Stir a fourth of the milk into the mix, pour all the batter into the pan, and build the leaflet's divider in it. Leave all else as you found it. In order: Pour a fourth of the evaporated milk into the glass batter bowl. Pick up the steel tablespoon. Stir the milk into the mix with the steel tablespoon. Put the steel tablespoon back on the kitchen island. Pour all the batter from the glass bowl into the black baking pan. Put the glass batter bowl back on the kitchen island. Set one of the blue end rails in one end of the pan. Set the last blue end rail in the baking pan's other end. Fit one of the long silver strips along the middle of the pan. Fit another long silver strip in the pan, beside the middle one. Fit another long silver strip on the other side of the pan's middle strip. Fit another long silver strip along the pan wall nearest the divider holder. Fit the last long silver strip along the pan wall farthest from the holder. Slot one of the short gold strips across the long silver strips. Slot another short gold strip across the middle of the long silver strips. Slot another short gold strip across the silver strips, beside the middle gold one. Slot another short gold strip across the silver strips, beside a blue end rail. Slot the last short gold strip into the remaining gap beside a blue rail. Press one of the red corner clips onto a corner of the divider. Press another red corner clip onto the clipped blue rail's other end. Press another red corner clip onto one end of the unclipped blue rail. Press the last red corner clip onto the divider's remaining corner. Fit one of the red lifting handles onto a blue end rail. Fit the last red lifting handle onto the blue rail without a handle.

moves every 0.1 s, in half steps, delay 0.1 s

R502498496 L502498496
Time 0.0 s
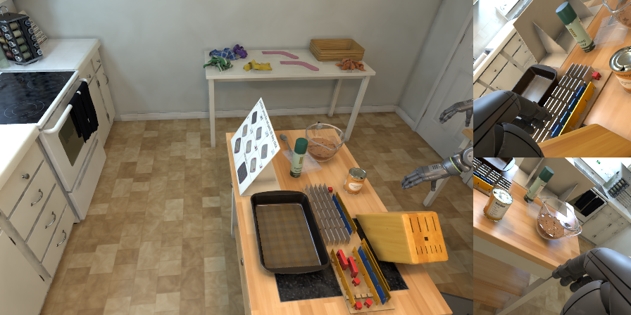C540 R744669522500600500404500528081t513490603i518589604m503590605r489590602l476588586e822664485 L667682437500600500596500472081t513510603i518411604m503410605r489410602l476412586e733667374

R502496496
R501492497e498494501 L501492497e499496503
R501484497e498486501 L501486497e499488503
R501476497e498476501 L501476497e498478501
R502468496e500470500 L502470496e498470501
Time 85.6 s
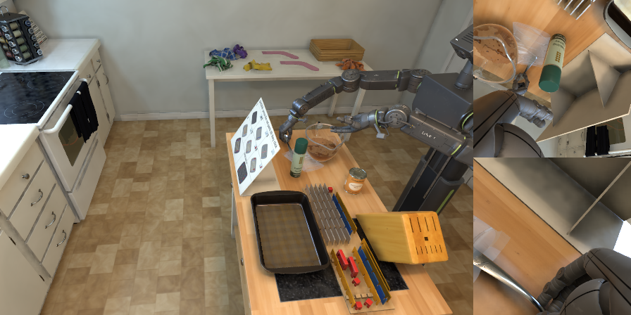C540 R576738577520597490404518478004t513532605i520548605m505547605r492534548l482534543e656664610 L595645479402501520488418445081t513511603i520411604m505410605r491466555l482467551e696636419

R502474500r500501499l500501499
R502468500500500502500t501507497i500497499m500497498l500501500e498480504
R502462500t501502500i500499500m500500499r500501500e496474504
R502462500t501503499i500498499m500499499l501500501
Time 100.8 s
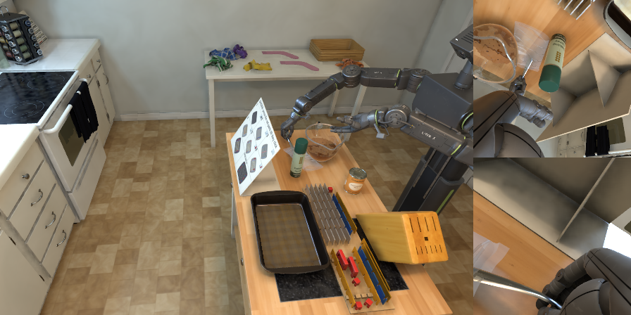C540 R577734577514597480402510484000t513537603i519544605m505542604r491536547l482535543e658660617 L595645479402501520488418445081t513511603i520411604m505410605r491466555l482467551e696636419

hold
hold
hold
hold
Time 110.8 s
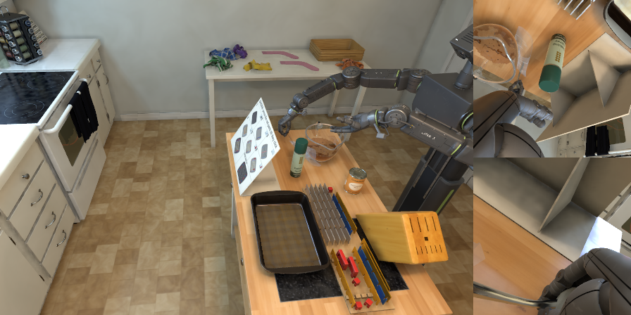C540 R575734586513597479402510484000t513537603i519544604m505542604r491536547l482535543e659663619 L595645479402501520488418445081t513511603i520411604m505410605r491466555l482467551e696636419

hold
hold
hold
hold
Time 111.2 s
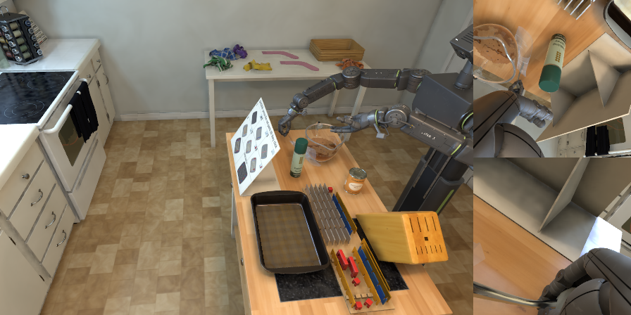C540 R575734586513597479402510484000t513537603i519544604m505542604r491536547l482535543e659663619 L595645479402501520488418445081t513511603i520411604m505410605r491466555l482467551e696636419

hold
hold
hold
hold
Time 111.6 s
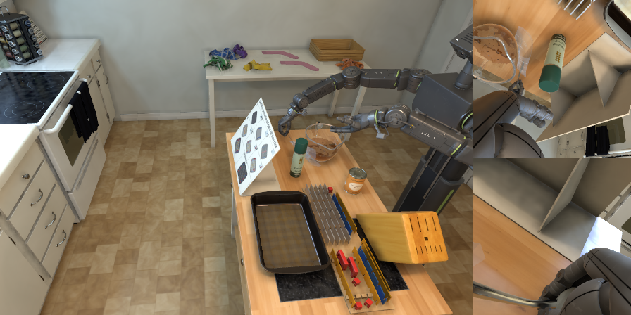C540 R575734586513597479402510484000t513537603i519544604m505542604r491536547l482535543e659663619 L595645479402501520488418445081t513511603i520411604m505410605r491466555l482467551e696636419

hold
hold
hold
hold
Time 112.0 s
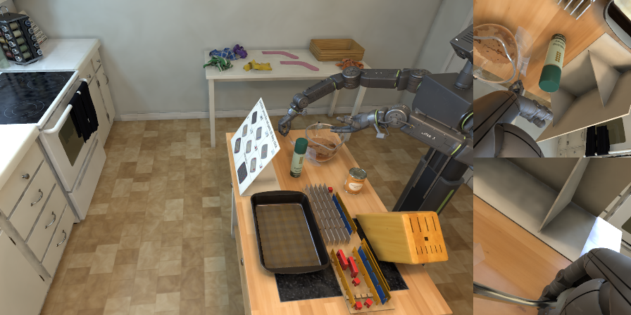C540 R575734586513597479402510484000t513537603i519544604m505542604r491536547l482535543e659663619 L595645479402501520488418445081t513511603i520411604m505410605r491466555l482467551e696636419

hold
hold
hold
hold
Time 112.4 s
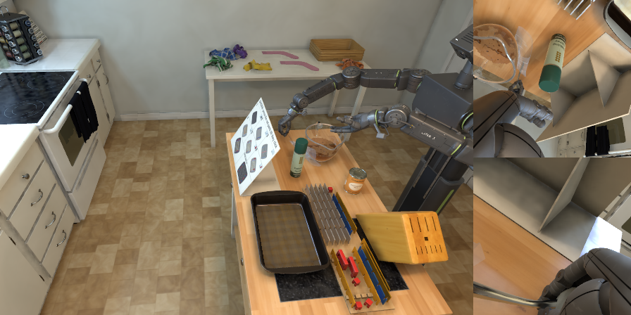C540 R575734586513597479402510484000t513537603i519544604m505542604r491536547l482535543e659663619 L595645479402501520488418445081t513511603i520411604m505410605r491466555l482467551e696636419

hold
hold
hold
hold
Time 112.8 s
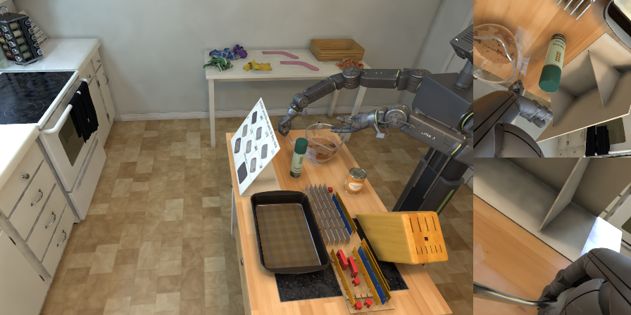C540 R575734586513597479402510484000t513537603i519544604m505542604r491536547l482535543e659663619 L595645479402501520488418445081t513511603i520411604m505410605r491466555l482467551e696636419

hold
hold
hold
hold
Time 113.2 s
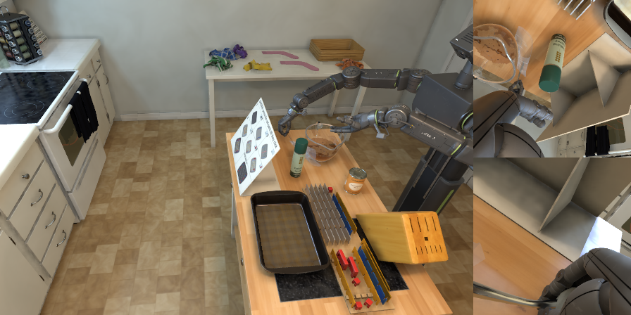C540 R575734586513597479402510484000t513537603i519544604m505542604r491536547l482535543e659663619 L595645479402501520488418445081t513511603i520411604m505410605r491466555l482467551e696636419

hold
hold
hold
hold
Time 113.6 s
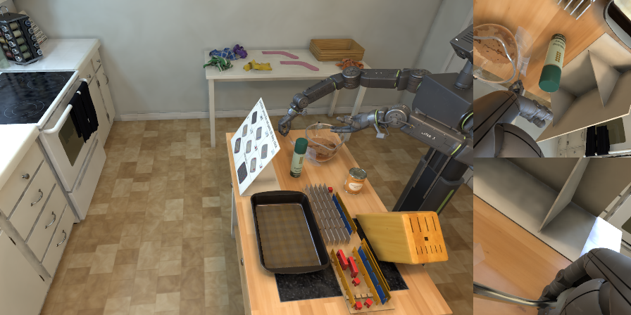C540 R575734586513597479402510484000t513537603i519544604m505542604r491536547l482535543e659663619 L595645479402501520488418445081t513511603i520411604m505410605r491466555l482467551e696636419

hold
hold
hold
hold
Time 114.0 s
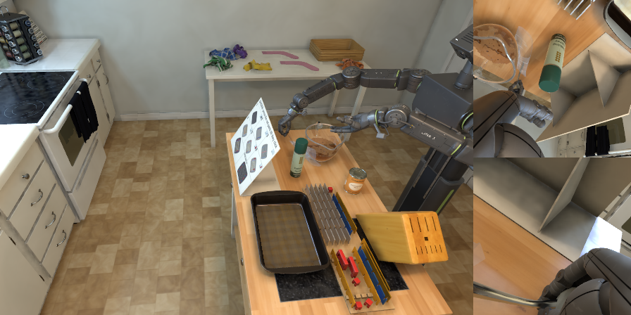C540 R575734586513597479402510484000t513537603i519544604m505542604r491536547l482535543e659663619 L595645479402501520488418445081t513511603i520411604m505410605r491466555l482467551e696636419

hold
hold
hold
hold
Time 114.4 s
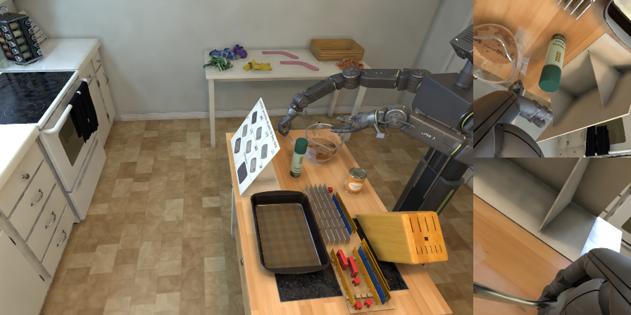C540 R575734586513597479402510484000t513537603i519544604m505542604r491536547l482535543e659663619 L595645479402501520488418445081t513511603i520411604m505410605r491466555l482467551e696636419

hold
hold
hold
hold
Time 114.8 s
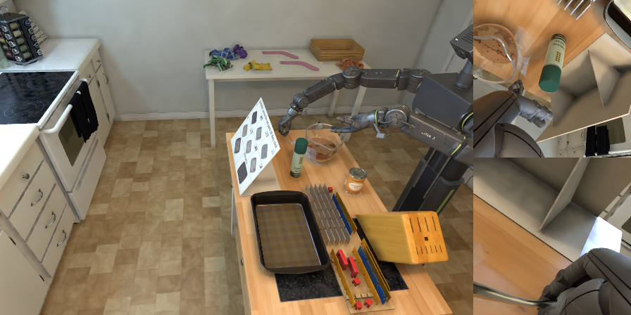C540 R575734586513597479402510484000t513537603i519544604m505542604r491536547l482535543e659663619 L595645479402501520488418445081t513511603i520411604m505410605r491466555l482467551e696636419

R502498500
R498500506500502500500
R493504512500506500500
R489506515502510500500
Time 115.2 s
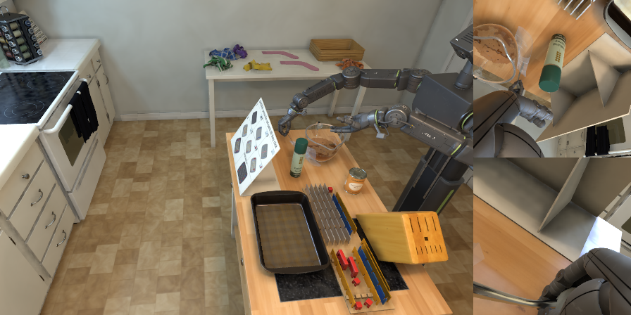C540 R574734586513597479402510484000t513537603i519544604m505542604r491536547l482535543e659663619 L595645479402501520488418445081t513511603i520411604m505410605r491466555l482467551e696636419

R487508517502510500500
R489508517500508500500
R489510517500506500500
R491512515
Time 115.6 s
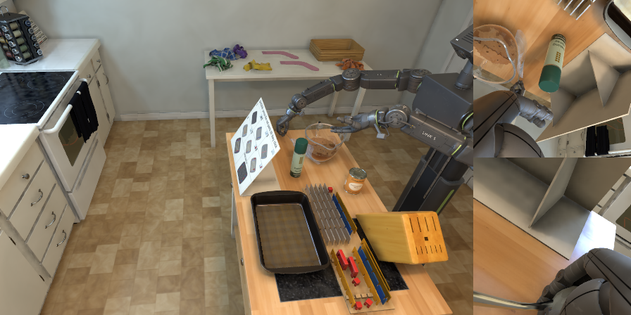C540 R572736588513597479401510489000t513536603i519543604m505542604r491536547l482535543e658665616 L595645479402501520488418444081t513511603i520411604m505410605r491466555l482467551e696636419

R493512512
R498508506500502502500
R500502504
hold
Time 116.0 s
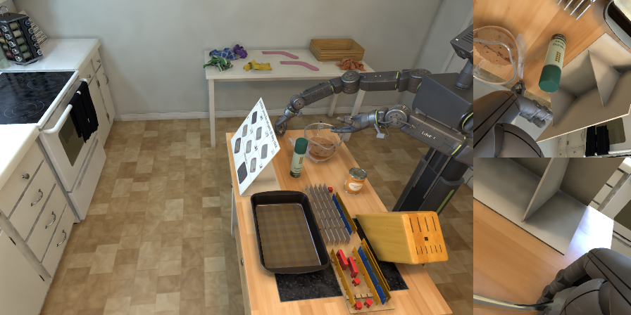C540 R570738591512597479401510490000t513536603i519543604m505542604r491536547l482535543e658668613 L595645479402501520488418445081t513511603i520411604m505410605r491466555l482467551e696636419

R502498502
hold
hold
hold
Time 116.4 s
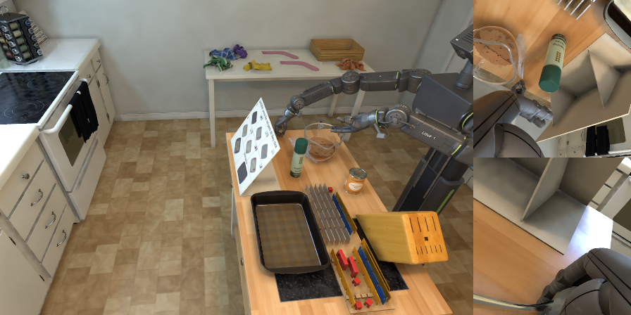C540 R570738591512597479401510491000t513536603i519543604m505542604r491536547l482535543e658668613 L595645479402501520488418445081t513511603i520411604m505410605r491466555l482467551e696636419

Rt500504499i500498500m500498499
Rt500501500i500499500m500499500
Rt500499500i500501500m500501500
Rt500499500i500502500m500502500
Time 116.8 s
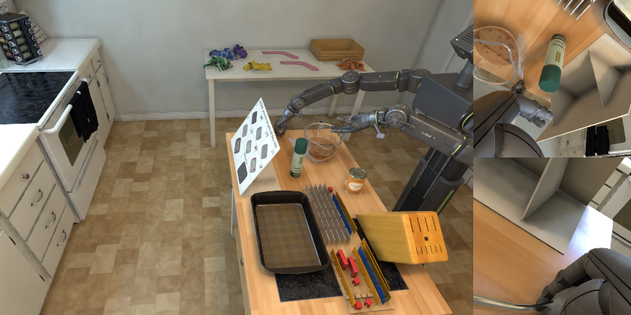C540 R570739591512597479401510491000t513535603i519543605m505542604r491536547l482535543e658668613 L595645479402501520488418445081t513511603i520411604m505410605r491466555l482467551e696636419

Rt500499500i500503500m500503500
Rt500499499i500504500m500503500
Rt499492500i500509500m500512500r500500501l500499502
Rt499489500i500509501m500514500r500498505l500499503
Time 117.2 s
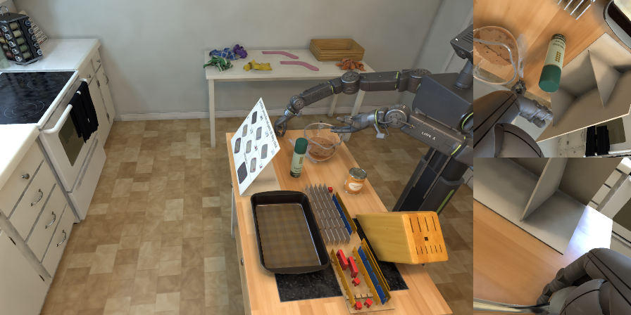C540 R570739591512597479401510491002t514531604i519546605m505545605r491536547l482535543e658668613 L595645479402501520488418445081t513511603i520411604m505410605r491466555l482467551e696636419

Rt498488500i501508501m500512500r500499503l501498503
Rt498490500m500504501r500498505l501499504
Rr500499504
Rt500499500i500501500m500498500r500499504l500500503
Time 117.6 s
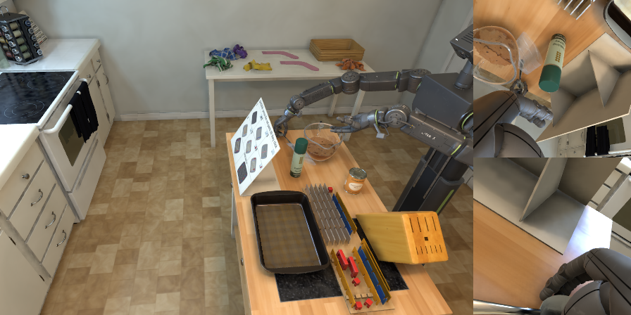C540 R570738591512597479401510491026t513519604i520556605m505559605r491535551l482533546e658668613 L595645479402501520488418445081t513511603i520411604m505410605r491466555l482467551e696636419

Rt500503500i500498499l500500502
Rt501509499i499498499m500498499l500500501
Rt501513499i499496499m500496499r500500498l500500498
Rt501509499i499498500m500497499l501500498
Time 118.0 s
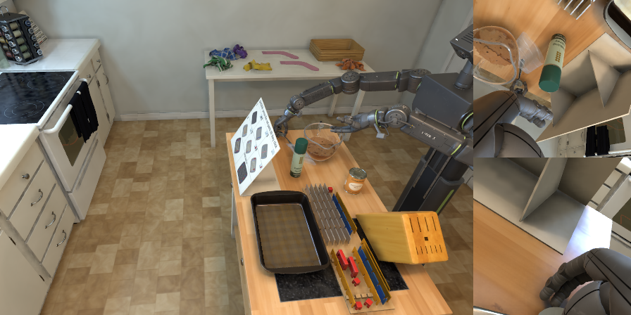C540 R570738591512597479401510491025t512519604i520555605m505557605r492534555l482533550e658668613 L595645479402501520488418445081t513511603i520411604m505410605r491466555l482467551e696636419

Rt500504499i500498500m500498499
Rt500503499i500498500m500497499r500500498l501501498
Rt500501500m500498500r500500498
hold
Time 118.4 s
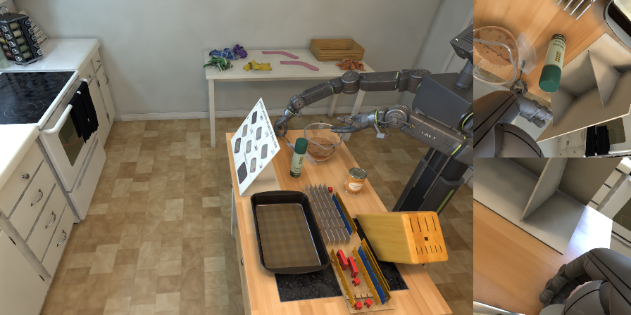C540 R570738591512597479401510491018t513524604i519552605m505556605r492534553l483533547e658668613 L595645479402501520488418445081t513511603i520411604m505410605r491466555l482467551e696636419

R504480500r500501499l500500499
R504460498e495470510
R506442498l500500501
R506436498t500497501i501506501m500502500r500500503l500500503
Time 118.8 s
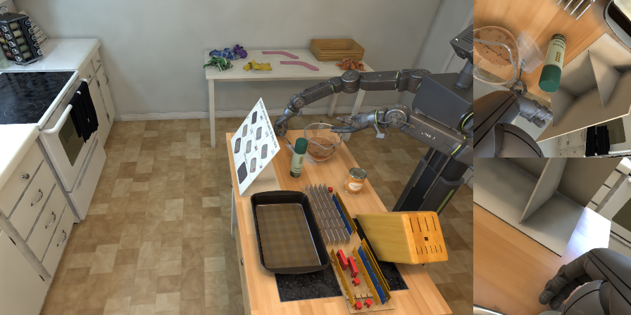C540 R570736591512597479401510491016t513525604i519551604m505555605r492534551l482534546e658666614 L595645479402501520488418445081t513511603i520411604m505410605r491466555l482467551e696636419

R506450498r500500503
hold
R504488498500500498500r500500502l500500501
Rl500500501
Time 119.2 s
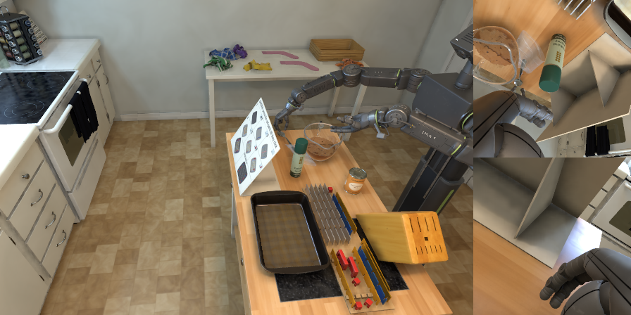C540 R570728591511597479401510491022t513522605i520556605m505557605r492534554l482534548e658660618 L595645479402501520488418445081t513511603i520411604m505410605r491466555l482467551e696636419

hold
hold
Rl500499501
R504498500
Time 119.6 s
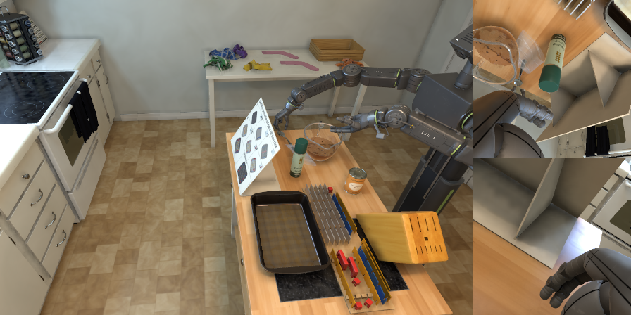C540 R570727591512597479401510491023t513522605i520557605m505557605r492534555l482534549e658659618 L595645479402501520488418445081t513511603i520411604m505410605r491466555l482467551e696636419

hold
hold
hold
hold
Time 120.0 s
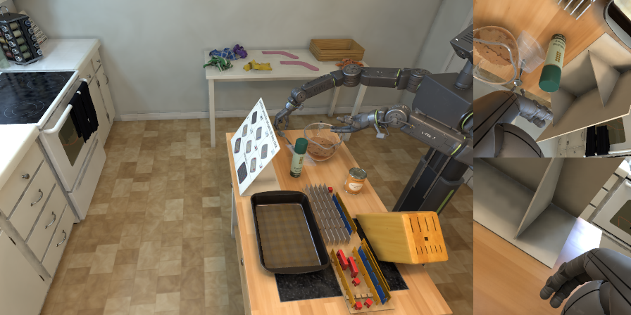C540 R570727591512597479401510491023t513522605i520557605m505557605r492534555l482533550e658660618 L595645479402501520488418445081t513511603i520411604m505410605r491466555l482467551e696636419

hold
hold
hold
hold
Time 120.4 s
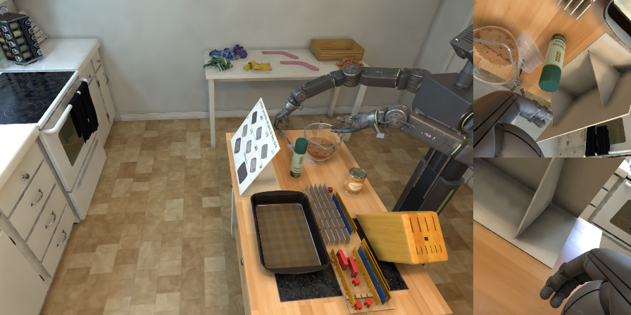C540 R570727591512597479401510491023t513522605i520557605m505557605r492534555l482533550e658660618 L595645479402501520488418445081t513511603i520411604m505410605r491466555l482467551e696636419

hold
hold
hold
hold
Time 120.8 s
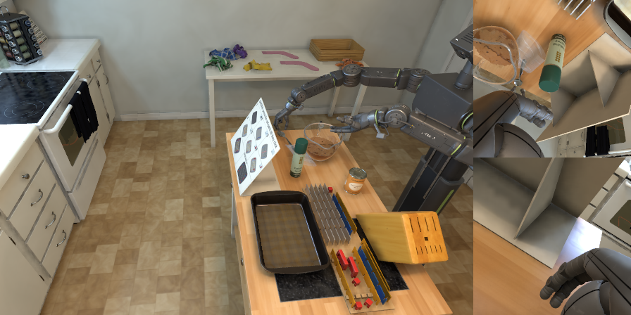C540 R570727591512597479401510491023t513522605i520557605m505557605r492534555l482533550e658660618 L595645479402501520488418445081t513511603i520411604m505410605r491466555l482467551e696636419

hold
hold
hold
hold
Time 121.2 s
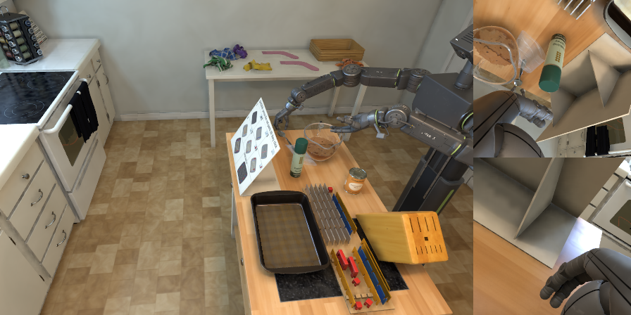C540 R570727591512597479401510491023t513522605i520557605m505557605r492534555l482533550e658660618 L595645479402501520488418445081t513511603i520411604m505410605r491466555l482467551e696636419

hold
hold
hold
hold
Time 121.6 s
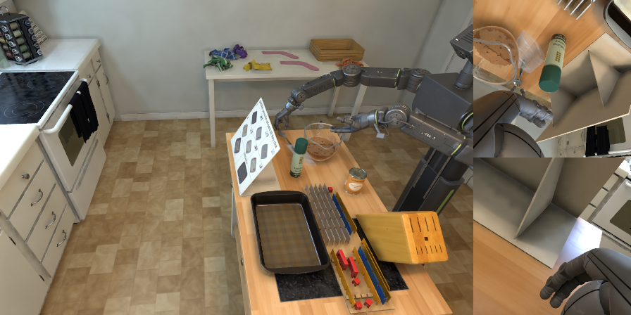C540 R570727591512597479401510491023t513522605i520557605m505557605r492534555l482533550e658660618 L595645479402501520488418445081t513511603i520411604m505410605r491466555l482467551e696636419

hold
hold
hold
hold
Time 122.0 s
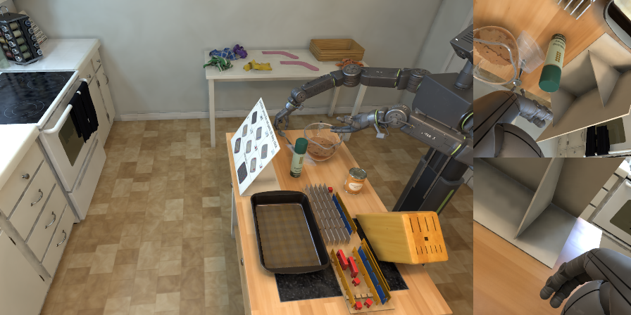C540 R570727591512597479401510491023t513522605i520557605m505557605r492534555l482533550e658660618 L595645479402501520488418445081t513511603i520411604m505410605r491466555l482467551e696636419

hold
hold
hold
hold
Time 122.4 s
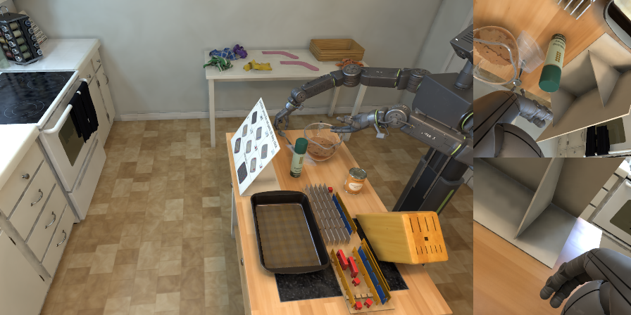C540 R570727591512597479401510491023t513522605i520557605m505557605r492534555l482533550e658660618 L595645479402501520488418445081t513511603i520411604m505410605r491466555l482467551e696636419

hold
hold
hold
hold
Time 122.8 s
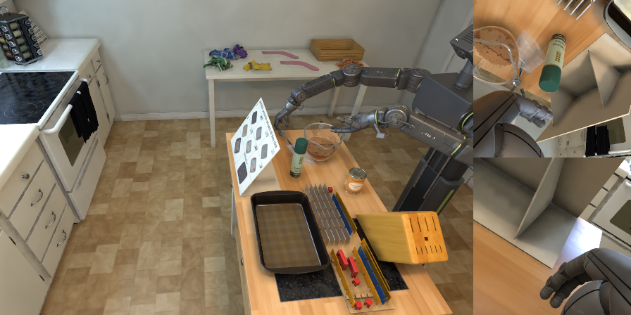C540 R570727591512597479401510491023t513522605i520557605m505557605r492534555l482533550e658660618 L595645479402501520488418445081t513511603i520411604m505410605r491466555l482467551e696636419

hold
hold
hold
hold
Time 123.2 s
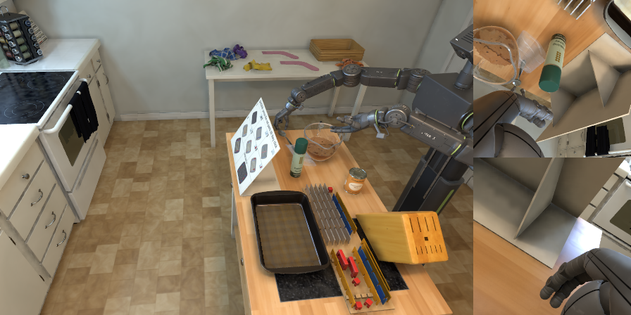C540 R570727591512597479401510491023t513522605i520557605m505557605r492534555l482533550e658660618 L595645479402501520488418445081t513511603i520411604m505410605r491466555l482467551e696636419

hold
hold
hold
hold
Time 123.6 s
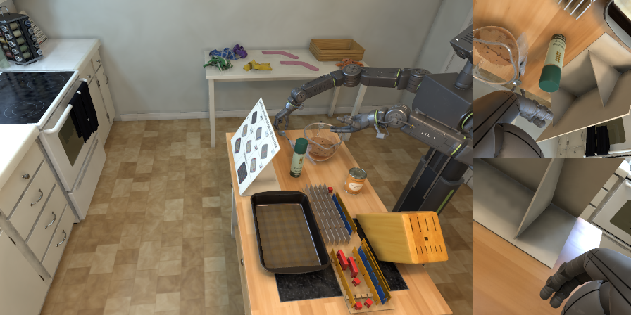C540 R570727591512597479401510491023t513522605i520557605m505557605r492534555l482533550e658660618 L595645479402501520488418445081t513511603i520411604m505410605r491466555l482467551e696636419

hold
hold
hold
hold
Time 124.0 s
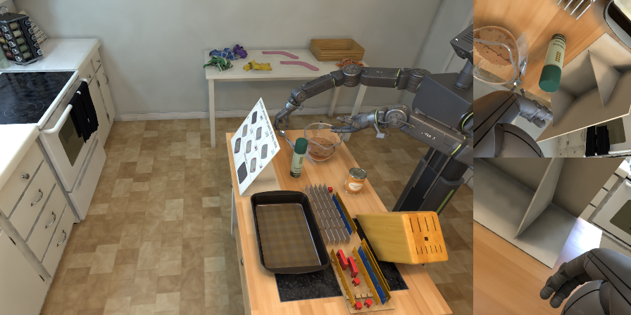C540 R570727591512597479401510491023t513522605i520557605m505557605r492534555l482533550e658660618 L595645479402501520488418445081t513511603i520411604m505410605r491466555l482467551e696636419

hold
hold
hold
hold
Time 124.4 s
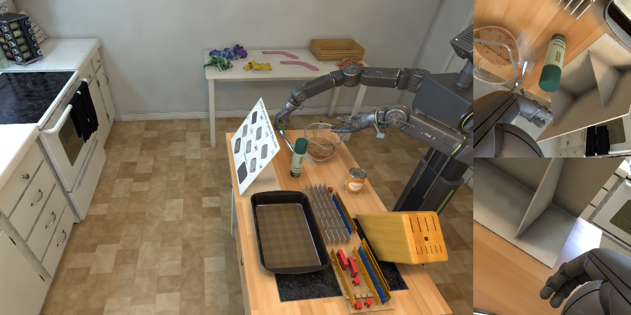C540 R570727591512597479401510491023t513522605i520557605m505557605r492534555l482533550e658660618 L595645479402501520488418445081t513511603i520411604m505410605r491466555l482467551e696636419

hold
hold
hold
hold
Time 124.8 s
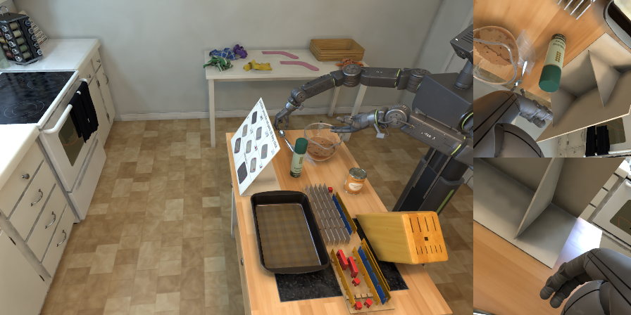C540 R570727591512597479401510491023t513522605i520557605m505557605r492534555l482533550e658660618 L595645479402501520488418445081t513511603i520411604m505410605r491466555l482467551e696636419

hold
hold
hold
hold
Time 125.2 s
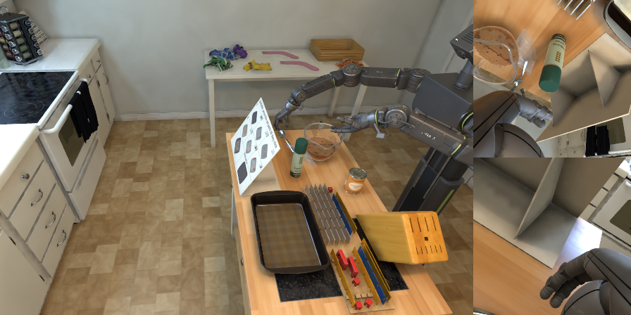C540 R570727591512597479401510491023t513522605i520557605m505557605r492534555l482533550e658660618 L595645479402501520488418445081t513511603i520411604m505410605r491466555l482467551e696636419

hold
hold
hold
hold
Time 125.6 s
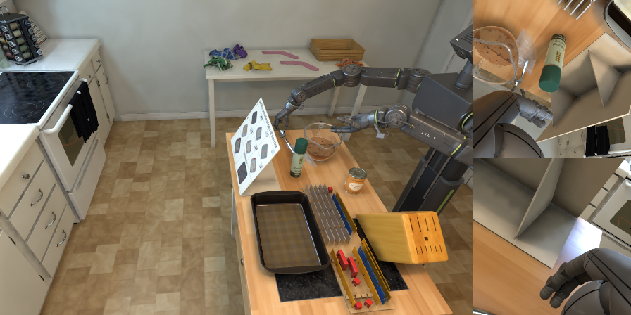C540 R570727591512597479401510491023t513522605i520557605m505557605r492534555l482533550e658660618 L595645479402501520488418445081t513511603i520411604m505410605r491466555l482467551e696636419

hold
hold
hold
hold
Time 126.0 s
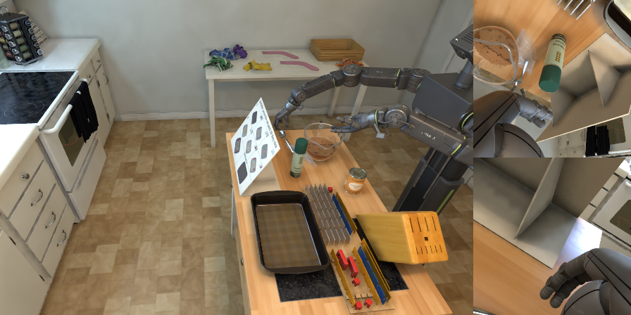C540 R570727591512597479401510491023t513522605i520557605m505557605r492534555l482533550e658660618 L595645479402501520488418445081t513511603i520411604m505410605r491466555l482467551e696636419

hold
hold
hold
hold
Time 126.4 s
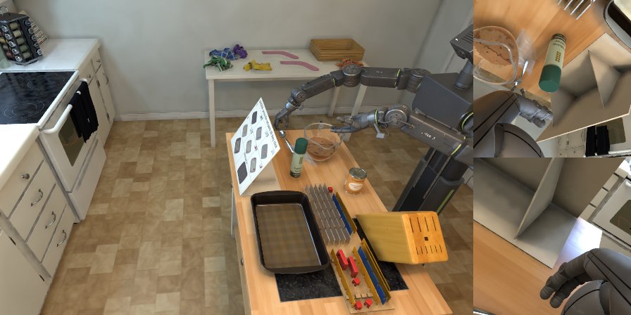C540 R570727591512597479401510491023t513522605i520557605m505557605r492534555l482533550e658660618 L595645479402501520488418445081t513511603i520411604m505410605r491466555l482467551e696636419

hold
hold
hold
hold
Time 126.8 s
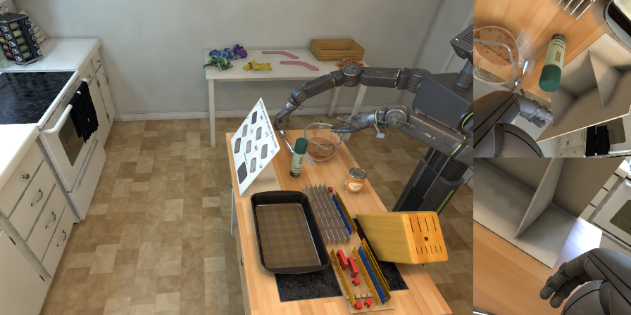C540 R570727591512597479401510491023t513522605i520557605m505557605r492534555l482533550e658660618 L595645479402501520488418445081t513511603i520411604m505410605r491466555l482467551e696636419

hold
hold
hold
hold
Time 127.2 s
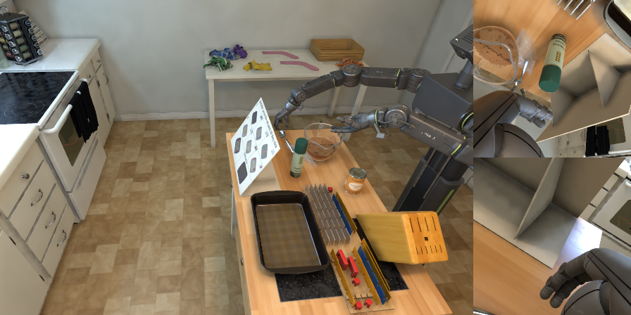C540 R570727591512597479401510491023t513522605i520557605m505557605r492534555l482533550e658660618 L595645479402501520488418445081t513511603i520411604m505410605r491466555l482467551e696636419

hold
hold
hold
hold
